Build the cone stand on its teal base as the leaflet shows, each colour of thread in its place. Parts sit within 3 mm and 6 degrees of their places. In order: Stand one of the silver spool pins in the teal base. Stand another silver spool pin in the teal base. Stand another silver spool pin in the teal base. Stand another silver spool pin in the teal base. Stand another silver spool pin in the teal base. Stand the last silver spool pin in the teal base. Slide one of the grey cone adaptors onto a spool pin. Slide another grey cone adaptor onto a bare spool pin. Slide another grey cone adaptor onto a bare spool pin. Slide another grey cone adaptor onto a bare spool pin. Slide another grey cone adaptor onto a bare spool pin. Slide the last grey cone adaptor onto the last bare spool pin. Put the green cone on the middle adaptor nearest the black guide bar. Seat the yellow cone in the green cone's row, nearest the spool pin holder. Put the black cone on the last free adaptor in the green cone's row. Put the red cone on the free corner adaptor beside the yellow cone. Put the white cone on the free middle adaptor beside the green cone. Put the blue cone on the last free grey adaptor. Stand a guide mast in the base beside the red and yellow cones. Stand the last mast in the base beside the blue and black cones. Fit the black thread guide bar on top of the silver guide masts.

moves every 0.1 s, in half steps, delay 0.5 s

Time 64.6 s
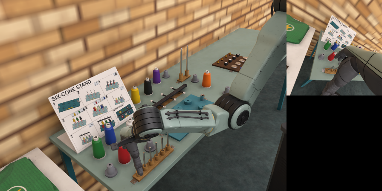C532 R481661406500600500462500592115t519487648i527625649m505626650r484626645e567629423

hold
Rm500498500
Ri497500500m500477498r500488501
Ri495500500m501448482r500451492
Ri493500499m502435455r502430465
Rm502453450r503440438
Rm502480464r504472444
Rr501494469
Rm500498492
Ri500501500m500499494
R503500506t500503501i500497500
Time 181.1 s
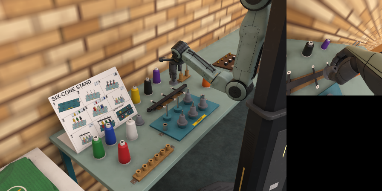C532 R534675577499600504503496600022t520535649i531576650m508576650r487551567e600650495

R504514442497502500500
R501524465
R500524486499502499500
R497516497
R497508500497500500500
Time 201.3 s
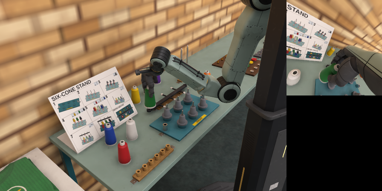C532 R499659516498600503474497597038t520527648i530584650m508584650r487551567e585648491

R572504558501514499500
R557516545503510497500
R540526531503508497500
R520526517
R507522507
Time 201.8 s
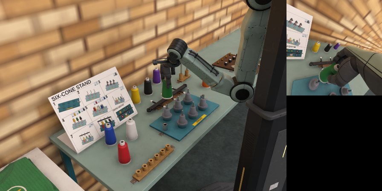C532 R525658536499600502489498599038t520527648i530584650m508584650r487551567e604650492

R501512501
R500504500
hold
R500500500
hold
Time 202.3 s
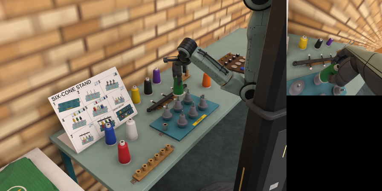C532 R536663545500600503496497600038t520527648i530584650m508584650r487551567e612649489

hold
R500508500
R497516500
R499526499
R500536500
R501546501
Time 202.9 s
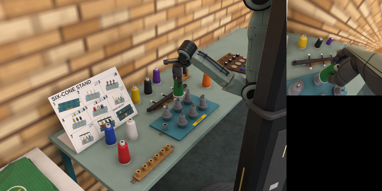C532 R536664545500600503496497600038t520527648i530584650m508584650r487551567e613649489

R500550500
R500548500
R500542500
R500532500
R500522500
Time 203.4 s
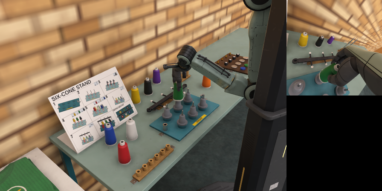C532 R536671545500600503496497600038t520527648i530584650m508584650r487551567e616649488

R500512500
R500506500
hold
hold
hold
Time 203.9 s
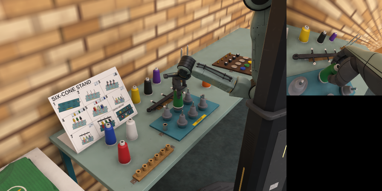C532 R536683545500600503496497600038t520527648i530584650m508584650r487551567e620648487

R500500500t501511498i500494498m499494498
R500498500t500504500i500498500m500498500
R500496500t500499500i500501500m500501500
R500494500
R500490500i500501500m500501500
R500482500t500499500i500501500m500501500
R500466500t500497500i500503500m500503500
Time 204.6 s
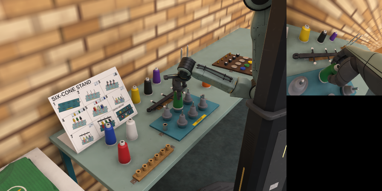C532 R536684545500600503496497600038t520527648i531584650m508584650r487551567e621648486

R497450500t500494500i500507500m500507500r500499504
R484438507500498500500t500491500i500510500m500509500r500498506
R468438518i500508500m500508500r500499506
R441464534500496500500t500496500r500499507
R418494545500494500500r500499506
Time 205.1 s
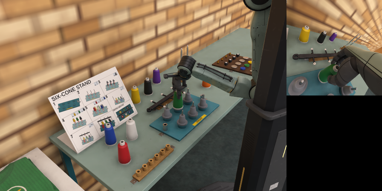C532 R536681545500600503496497600042t519525649i531586650m508586650r487551567e619649487

R407512551500494500500r500499505
R407516551500494500500
R408518550500494500500
R407518551501494501500r500500501
R407518551501494501500
